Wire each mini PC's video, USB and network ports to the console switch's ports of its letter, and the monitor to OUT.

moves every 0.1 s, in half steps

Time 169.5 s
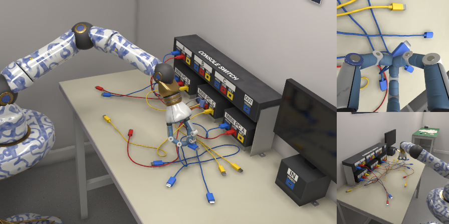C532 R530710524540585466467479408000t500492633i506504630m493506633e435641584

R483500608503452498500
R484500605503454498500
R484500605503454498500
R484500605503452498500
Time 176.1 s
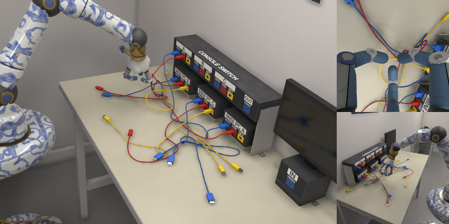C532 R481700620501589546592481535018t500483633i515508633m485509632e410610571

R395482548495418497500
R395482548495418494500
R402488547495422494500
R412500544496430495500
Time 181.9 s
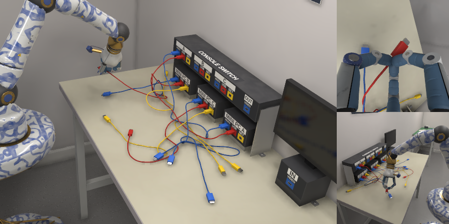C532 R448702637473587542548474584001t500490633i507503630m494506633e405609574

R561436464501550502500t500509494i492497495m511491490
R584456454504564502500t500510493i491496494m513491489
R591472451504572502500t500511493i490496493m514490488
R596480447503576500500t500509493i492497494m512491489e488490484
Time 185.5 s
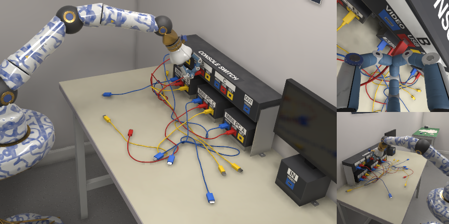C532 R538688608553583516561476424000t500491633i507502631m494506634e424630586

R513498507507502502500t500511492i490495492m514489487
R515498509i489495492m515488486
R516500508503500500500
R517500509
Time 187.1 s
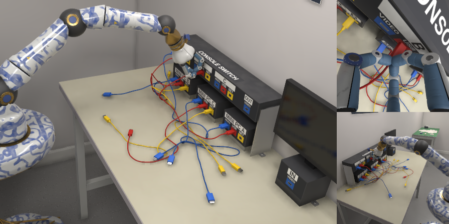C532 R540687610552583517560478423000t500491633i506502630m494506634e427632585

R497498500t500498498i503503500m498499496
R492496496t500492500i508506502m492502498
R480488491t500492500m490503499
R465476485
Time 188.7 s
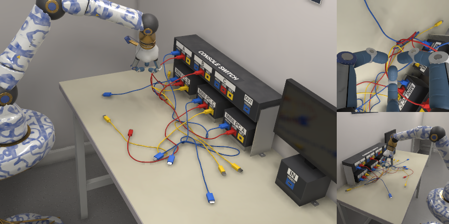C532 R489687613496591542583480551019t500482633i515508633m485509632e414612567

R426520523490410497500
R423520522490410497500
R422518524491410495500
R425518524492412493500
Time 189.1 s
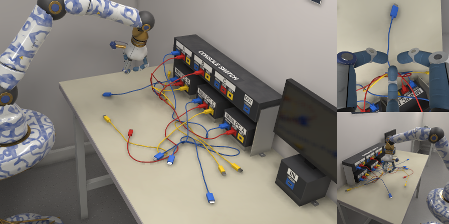C532 R472691618477594527534482592019t500482633i515508633m485509632e414613570

R429524526495416494500e487504526
R440532527495424494500
R466550527496446495500
R490562526499470498500
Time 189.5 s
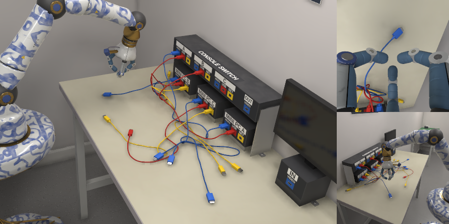C532 R462700623472595512487484598019t500482633i515508633m485509632e413614575

R509560521500488500500
R512546516
R508524507
hold
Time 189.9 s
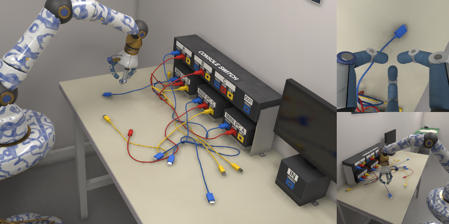C532 R464708625471595511484484597019t500482633i515508633m485509632e417619579

R500500500
hold
R498502501
R493512501501498504500
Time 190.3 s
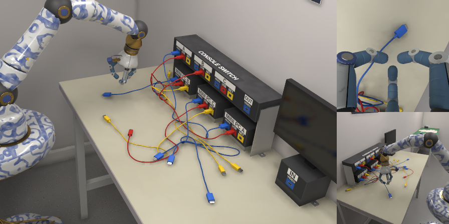C532 R463708626471595511484484597019t500482633i515508633m485509632e417619579

R484528500504496512500
R476548501506494521500
R467558503507492525500
R471554502506492521500
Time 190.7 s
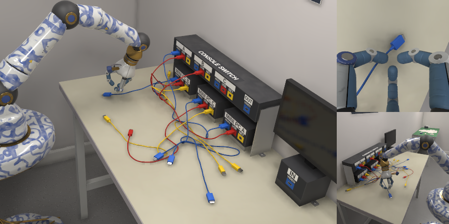C532 R458718626457589513482477596019t500482633i515508633m485509632e422624580

R478540502504496515500
R486528501502498509500
R488522502
R491518502
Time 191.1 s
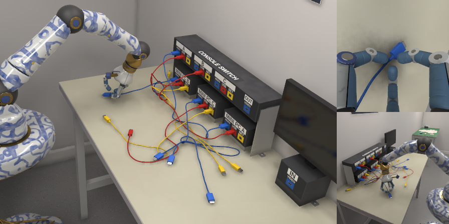C532 R454724627452587513482475595019t500482633i515508633m485509632e426628581

R493516501
R496510501
R498504501
R500500500
hold
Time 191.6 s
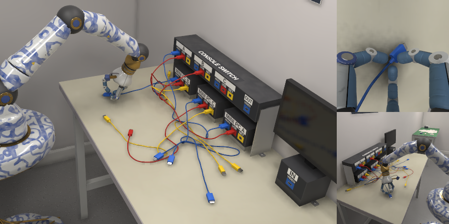C532 R454726627452587513482475595019t500482633i515508633m485509632e426628581

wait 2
R498502501t500503500i497499500m502499500
Rt500505500i496498500m504498500
Rt500505500i496498500m504498500
Rt500505500i496497500m504498500
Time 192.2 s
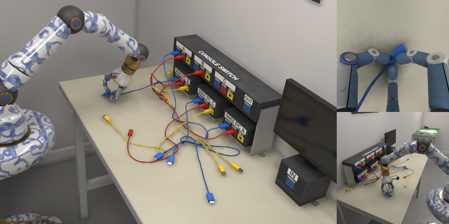C532 R453727627452587513482475595011t500487633i512507633m488507632e426628582

Rt500504500i496497500m504498500
Rt500504500i496497500m504498500
Rt500505500i495498500m504498500
Rt500502498i497499497m503498497
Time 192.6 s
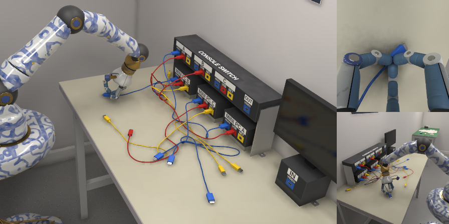C532 R454727627452587514482475595004t500490634i508505634m490506634e426628582

Rt500505494i492496493m508495492
Rt500509492i489493490m513492488
R499498498t500509494i490494493m512492491
R499494498t500508496i493496496m510494493
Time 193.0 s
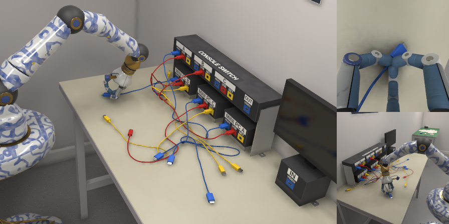C532 R453726627452587513482475595001t500491632i505503630m491506632e426628582

R502490499
R504482499
R506474498m510493492
R508462497
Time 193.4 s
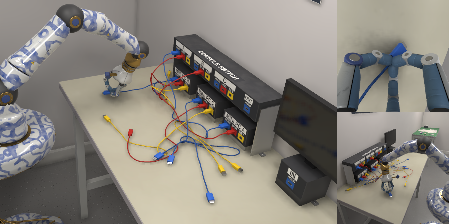C532 R454723627452587513482475595001t500491633i505503631m491506633e425627581

R510456497e490488497
R510458497
R507468499
R506480498
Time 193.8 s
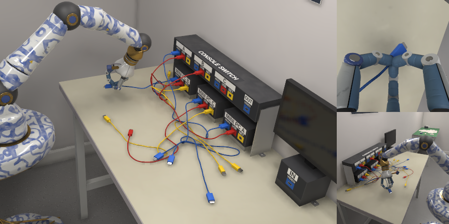C532 R456715626452587514482475595001t500491633i505503631m492506633e423625580

hold
R500500500
hold
hold
hold
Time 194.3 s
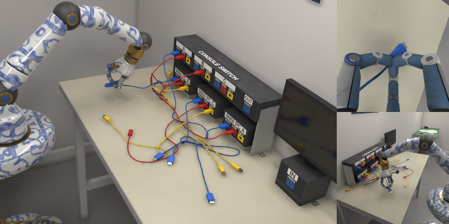C532 R456714626452587513482475595001t500491633i505503631m492506633e423625580

R500482500
R500460500
R503432498501506502500
R512418496501516502500
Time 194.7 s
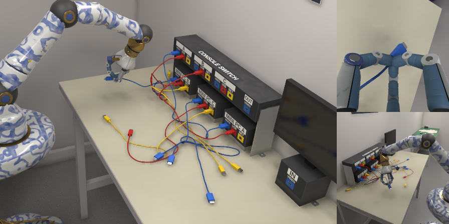C532 R457704626453587516485475596001t500491633i505503631m492506633e422622578

R531430488501538504500t500508494i492495494m511493491
R550450483503560508500t500509493i491494493m512492490
R561468480505574509500t500510493i490493492m513491489
R561478480506576508500t500508495i493495495m510493492
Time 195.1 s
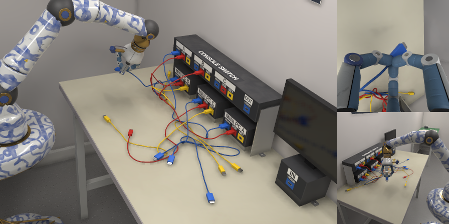C532 R468694623460584537529474592001t500491633i505503631m492506633e421618571

R561482480506576508500t500508494i492495494m511493491
R561482480507576505500t500510493i491494493m512492490
R561482480508578504500t500511492i489493491m513491488e474474480
R558482480510576503500m514491488
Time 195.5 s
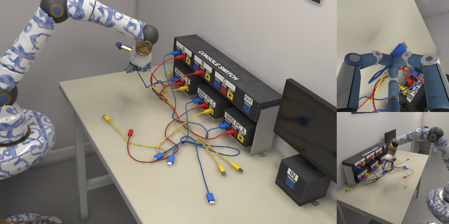C532 R481690620484580558575472560001t500491633i505503631m492506633e418613565

R559482481508576501500
R558480482508576501500
R556480484509576498500
R559482484508576497500
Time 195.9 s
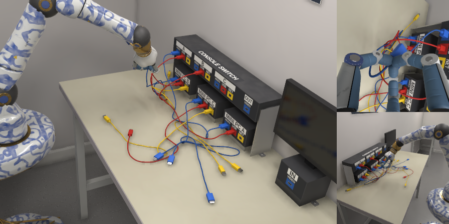C532 R495686616518576562595470510001t500491633i505503631m492506633e411608562

R557482485508576497500
R556482486509576495500
R558482490508576494500
R561486493505570493500
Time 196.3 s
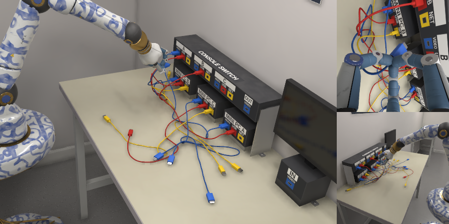C532 R508683612550572547585469457001t500491633i505503631m492506633e405605564

R561492503503556495500
R558498512502542493500
R557506521501526494500
R552514527
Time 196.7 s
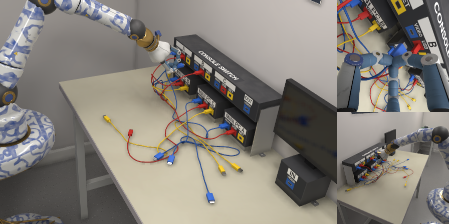C532 R521683614563570533569468435001t500491633i505503631m492506633e406610574

R547518527499502498500
R536514523
R521508514
Rt500508494i492495494m510493491
